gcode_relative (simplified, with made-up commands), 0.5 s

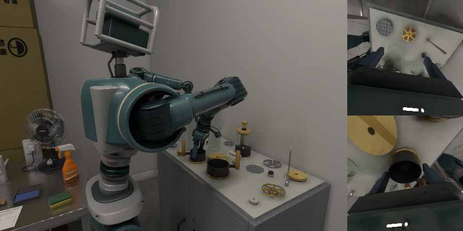R 419 110 59, -12 18 -98, -83 -56 0, 89. L 487 307 167, 0 0 -100, 100 0 0, 107. Base. Camera -146 -695 487, 46 86 -23, 88 -48 -2

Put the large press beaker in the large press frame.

T1 G91 G1 X6.6 Y-34.9 Z86.8
T2 G91 G1 X-4.0 Y-8.2 Z33.2 A0.0 B0.0 C0.0 S110.0
